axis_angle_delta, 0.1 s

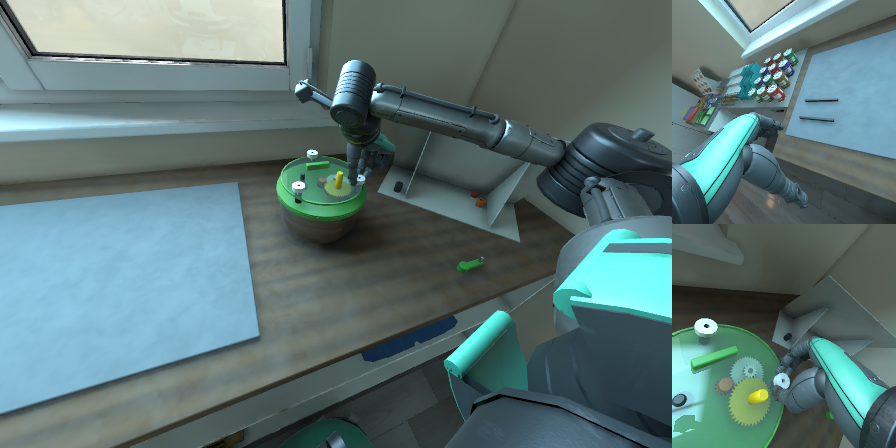R 490 -375 155, 2 -2 -100, 36 -93 3, 17, tips 15 30 124, 23 60 124, 6 63 125, -10 41 57, -22 41 52. L 389 429 212, 0 0 -100, -86 -51 0, 96, tips 15 12 123, 21 -106 124, 4 -106 125, -13 -107 122, -28 -104 102. Base. Head -35 35. Camera 161 -50 449, 54 -47 -70, -56 -82 12

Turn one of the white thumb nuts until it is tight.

right position: 0.0 0.0 0.0; rotation: -0.01 0.05 -1.00 15.5; gripper: 1.7; thumb: 0.0 -0.1 0.0; index: 0.0 0.1 0.0; middle: 0.0 0.1 0.0; ring: 0.0 -0.1 0.0; little: 0.0 -0.2 0.0
left position: 0.0 0.0 0.0
base: 0.0 0.0 0.0
